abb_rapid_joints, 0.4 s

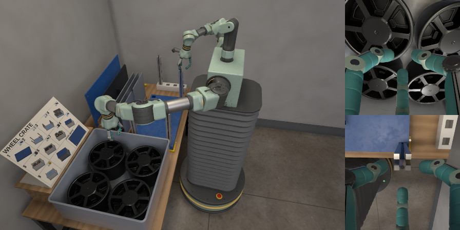R joints 117 82 -115 137 -124 99 -40, 348 -365 1012, 17 1 -99, -42 -90 -8, 48, tips 0 -33 147, 30 18 146, -25 15 146. L joints 99 43 -116 72 -103 87 -139, 584 356 948, 0 0 -100, -76 -65 0, 29, tips 0 23 146, 20 -11 147, -20 -11 147. Torso joints 404. Base. Camera 8 1088 1892, 21 -70 -68, -96 -26 -3
T_ROB_R: MoveAbsJ [116.7,81.9,-114.9,136.7,-124.3,98.7,-40.2], vmax, fine, tool0;
T_ROB_R: g_MoveTo 48.3;
T_ROB_R: Set_thumb [0.0,-32.6,146.8];
T_ROB_R: Set_index [29.7,17.6,146.4];
T_ROB_R: Set_middle [-25.4,14.8,146.1];
T_ROB_L: MoveAbsJ [98.7,43.0,-115.5,71.8,-103.0,87.3,-139.0], vmax, fine, tool0;
T_ROB_L: g_MoveTo 29.4;
T_ROB_L: Set_thumb [0.0,23.0,146.4];
T_ROB_L: Set_index [19.6,-11.2,146.6];
T_ROB_L: Set_middle [-19.6,-11.2,146.6];
Set_torso [403.7];
Set_base [0.0,0.0,0.0];

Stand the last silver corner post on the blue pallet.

T_ROB_R: MoveAbsJ [119.2,77.9,-112.1,118.0,-119.4,102.7,-57.3], vmax, fine, tool0;
T_ROB_R: g_MoveTo 47.9;
T_ROB_R: Set_thumb [0.0,-32.3,147.0];
T_ROB_R: Set_index [27.2,15.9,146.8];
T_ROB_R: Set_middle [-27.1,15.6,146.4];
T_ROB_L: MoveAbsJ [98.7,42.9,-115.5,71.7,-103.0,87.3,-139.1], vmax, fine, tool0;
T_ROB_L: g_MoveTo 30.0;
T_ROB_L: Set_thumb [0.0,23.2,146.5];
T_ROB_L: Set_index [20.0,-11.6,146.5];
T_ROB_L: Set_middle [-20.0,-11.6,146.5];
Set_base [-0.1,-0.1,0.0];
